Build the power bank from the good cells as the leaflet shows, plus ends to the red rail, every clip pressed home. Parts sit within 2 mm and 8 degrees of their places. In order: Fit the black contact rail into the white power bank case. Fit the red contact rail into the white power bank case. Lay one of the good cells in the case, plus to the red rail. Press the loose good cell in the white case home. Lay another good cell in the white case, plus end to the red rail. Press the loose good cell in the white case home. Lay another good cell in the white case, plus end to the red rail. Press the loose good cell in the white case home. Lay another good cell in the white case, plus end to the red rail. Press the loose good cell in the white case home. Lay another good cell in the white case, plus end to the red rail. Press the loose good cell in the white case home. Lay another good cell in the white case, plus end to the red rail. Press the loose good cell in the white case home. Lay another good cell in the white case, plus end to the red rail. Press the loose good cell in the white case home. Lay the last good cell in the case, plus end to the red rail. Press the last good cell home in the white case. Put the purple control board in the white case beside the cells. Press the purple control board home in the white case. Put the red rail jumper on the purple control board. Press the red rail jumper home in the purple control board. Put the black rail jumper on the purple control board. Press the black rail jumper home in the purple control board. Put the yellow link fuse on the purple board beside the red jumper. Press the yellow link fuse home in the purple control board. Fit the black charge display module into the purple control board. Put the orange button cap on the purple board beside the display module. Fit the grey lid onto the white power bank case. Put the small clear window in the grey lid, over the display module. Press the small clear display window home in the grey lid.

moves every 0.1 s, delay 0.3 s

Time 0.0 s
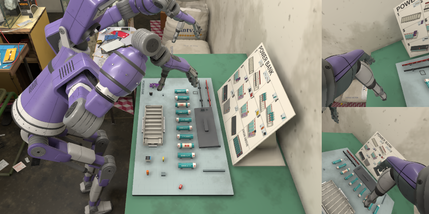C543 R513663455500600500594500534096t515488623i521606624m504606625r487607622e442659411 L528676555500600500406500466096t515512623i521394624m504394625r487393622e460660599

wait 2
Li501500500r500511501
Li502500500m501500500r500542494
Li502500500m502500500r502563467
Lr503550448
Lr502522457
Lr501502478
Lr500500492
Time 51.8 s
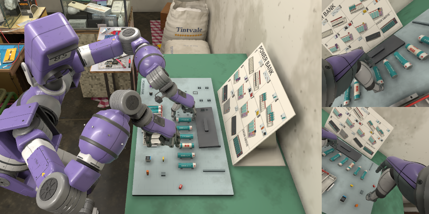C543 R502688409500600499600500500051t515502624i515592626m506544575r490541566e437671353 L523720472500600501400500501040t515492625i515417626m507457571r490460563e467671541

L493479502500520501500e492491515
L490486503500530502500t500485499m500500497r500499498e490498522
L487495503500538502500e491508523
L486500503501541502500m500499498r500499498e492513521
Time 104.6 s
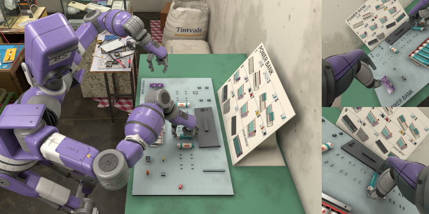C543 R523721448499600500600501500041t515508624i515586626m506543574r490540566e464683381 L496700529500600500402500517023t515480625i515427626m506456574r490460567e421671586

R500485500500502500500t500514499m500500497r500500497
R497479501500510500500m500500497r500500497
R493478501500520501500m500500497r500500497
R489486501500530501500
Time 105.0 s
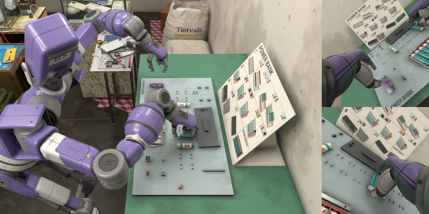C543 R523720448499600500600501500039t515511624i515586626m506544571r490540563e464682381 L496700529500600500402500517023t515480625i515427626m506456574r490460567e421671586

R487496502500538502500t502515498m500500497r500501497e509479524
R486500501500541502500e505466527
R486500501500541502500e502463528
R486500500501542501500t501514499m500501498r500501499e500464530
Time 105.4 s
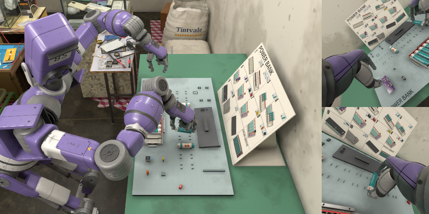C543 R520711448498600501596502473039t515510625i515585626m506544567r490540559e466677387 L496700529500600500402501517023t515480625i515427626m506456574r490460567e421671586

R486499500501541501500e498469529
R486499500501541501500e495469528
R486500501502541501500r500501499e495475527
R486499501502542500500e496482524
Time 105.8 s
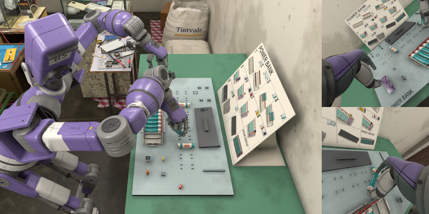C543 R513712449497600504562505422039t516511624i515585626m506544564r490541556e468663399 L496700529500600500402500517023t515480625i515427626m506456574r490460567e422671586

R486500501502541500500e499494516
R486500501502540500500e502502509
R485500501502541500500e503505504
R485500501502541500500e502504499
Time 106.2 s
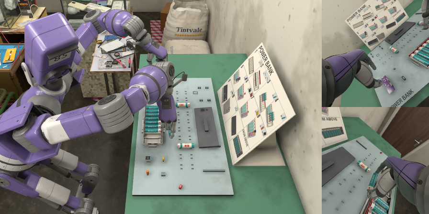C543 R507711449500600507504507400039t515510624i515585626m506545563r490543555e466652410 L496700529500600500402500517023t515480625i515427626m506456574r490460567e421671586

R485500501502541500500
R485500501501541499500
R485501501501541499500
R486501501501539499500
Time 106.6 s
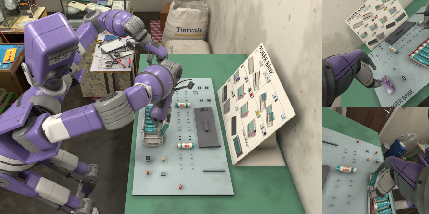C543 R501711450506599508446510417039t515510624i515585626m506545563r490543555e466653412 L496700529500600500402500517023t515480625i515427626m506456574r490460567e421671586

R487500501501535499500e494495482
R489501501501530499500e495497482
R492503501501523499500e497502483
R495507500500515500500
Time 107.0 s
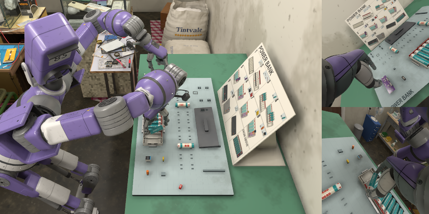C543 R495711450511599505411512457039t515510624i515585626m506545563r490543555e466653406 L496700529500600500402501517023t515480625i515427626m506456574r490460567e421671586

R498509500500506500500
hold
R500502500
hold
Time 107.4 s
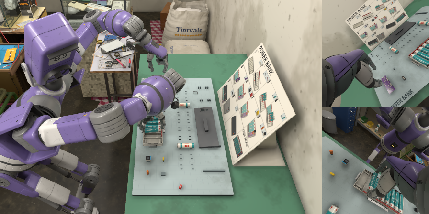C543 R491713450514599500401514498039t515510624i515585626m506545563r490543555e464653399 L496700528500600500402501517023t515480625i515427626m506456574r490460567e421671586

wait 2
R501501500501501500500
R502502500
R501502499500501501500
R500503500
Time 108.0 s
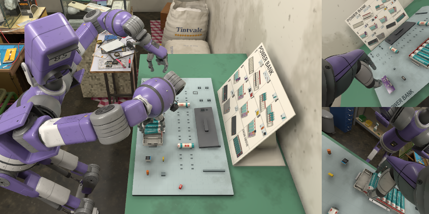C543 R491714450514599500401514499039t515510624i515585626m506545563r490543555e464654399 L496700529500600500402500517023t515480625i515427626m506456574r490460567e421671586

R500504500500500500500
R500504500
R498502500
hold
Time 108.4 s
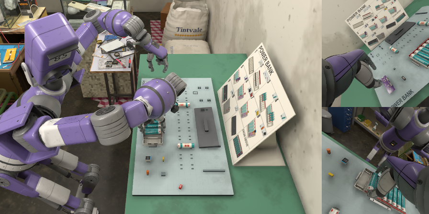C543 R492715450513599500401513500039t515510624i515585626m506545563r490543555e465655399 L496700529500600500402501517023t515480625i515427626m506456574r490460567e421671586

R499501500500500502500
R500502500500500505500
R501502500500500507500
R501502500500500507500
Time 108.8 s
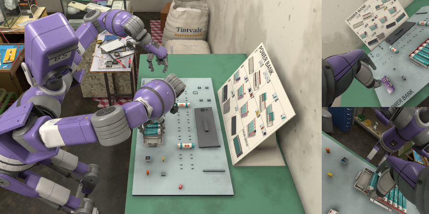C543 R491716450514599500401514500039t515510624i515585626m506545563r490543555e465655399 L496700529500600500402500517023t515480625i515427626m506456574r490460567e421671586

R501502500500500507500
R501502500500500505500t500512499i501490499
R501502500t500504500i500497500
R501501500t500499500i500501500
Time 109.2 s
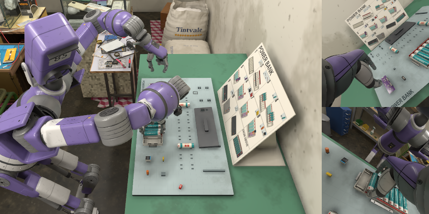C543 R491717450506600500400506500039t515510624i515585626m506545563r490543555e466658401 L496700529500600500402500517023t515480625i515427626m506456574r490460567e421671586

R501500500500500500500i500501500
R501499500t500498500i500502500
R500496500t500498500i500502500
R499492500t500502500i500497500m500499511r500497511
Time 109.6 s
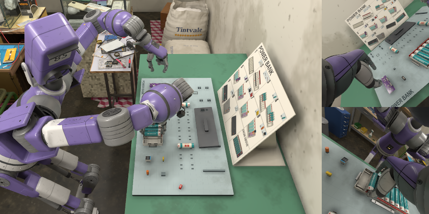C543 R491718450500600500400500500041t515509624i515586625m506545563r490543555e467660402 L496700529500600500402501517023t515480625i515427626m506456574r490460567e421671586

R499492500t500509500i500491500m500499510r500498509
R499494500t501514499i501486499m500500504r500499504
Rt500502500i500498500m500500503r500500503
R500499500t500502500i500497500
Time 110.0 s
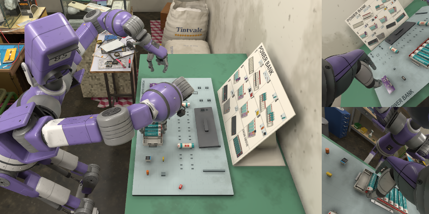C543 R491716450500600500400500500043t515507624i515587625m506544566r490541558e467659402 L496700529500600500402500517023t515480625i515427626m506456574r490460567e421671586

Rt499501500i499497500m500500503
hold
Rt499500500i500500501
Rt501505500i501495500m500500499r500500499
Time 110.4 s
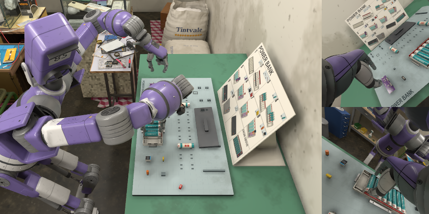C543 R491715450500600500400500500030t515515624i515579625m506543573r490540565e467658402 L496700529500600500402500517023t515480625i515427626m506456574r490460567e421671586

Rt500502500i500498500m500501500r500501500
Rt500504500i500496499m499500500r500500499
R500502500t500500501i500501500m500500501r500500501
R500505500t500499500i500501500
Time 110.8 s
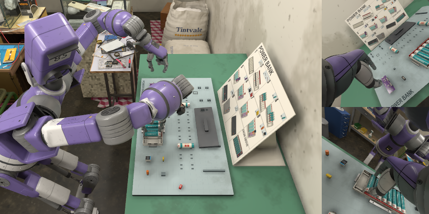C543 R491715450500600500400500500023t515520624i516573625m506543574r490540566e467658402 L496700529500600500402501517023t515480625i515427626m506456574r490460567e421671586

R500506500t500499500
R500507500
R500508500
R500508499i499502500
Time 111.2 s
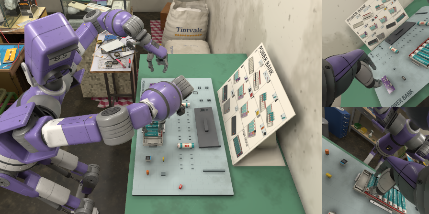C543 R491716450500600500400500500022t515521624i516572625m506543575r490540566e467659402 L496700529500600500402501517023t515480625i515427626m506456574r490460567e421671586

hold
Ri499502501
hold
hold
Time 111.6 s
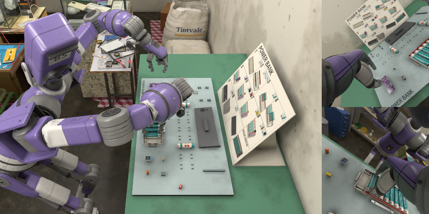C543 R491717450500600500400500500022t515520624i515572625m506544575r490540566e467659402 L496700529500600500402501517023t515480625i515427626m506456574r490460567e421671586

Ri500503501
hold
R501503500 L500501500500499500500t500502500i500498500
R501497500i500504500 L499504501500496500500t500508500i500492500
R500488500500499500500 L497509502500493500500t500513500i500488500
R500474498500496500500i500501500 L495517503500491500500
R500466494500491500500i500499500 L494525503500489500500
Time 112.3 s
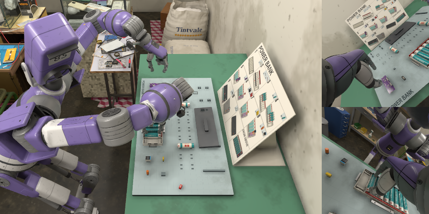C543 R491717450500600500400500500023t515520624i515572626m506544575r490540566e467660402 L496700529501600500401501517023t515480625i515426626m506456574r490460567e421671586

R500475485500479499500i500498500e495485503 L496527502500492500500
R501487477500466499500e492480504 L498525501500496500500i500499500
R501494474500461500500e489475504 L499519500
R500496473499460500500e487476499 L500512500
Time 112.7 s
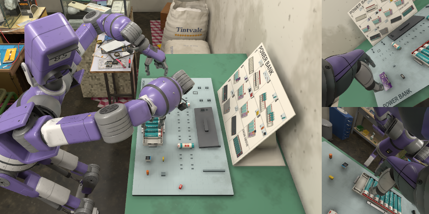C543 R491709449500600500400500496024t515520624i515575626m506544575r490540566e466656403 L495706530500600500400500506041t515492625i515415626m506456575r490460567e420673587

R500497471499459500500e487481491 L500506500
R501497471499458500500e488488482
R501497472499459500500e487492476
R501497472500458500500e485494471
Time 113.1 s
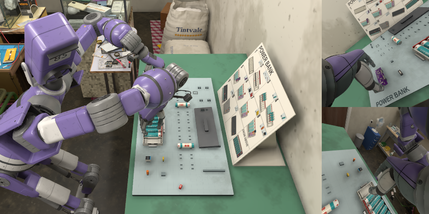C543 R492704440500600501414501449024t515520624i515574626m506544575r490540566e462646403 L494715530500600500400500500043t515493625i515414626m506456575r490460567e420676587

R501497472500458500500e482495466
R501497473500460499500
R500497472499459499500
R500497473499460500500
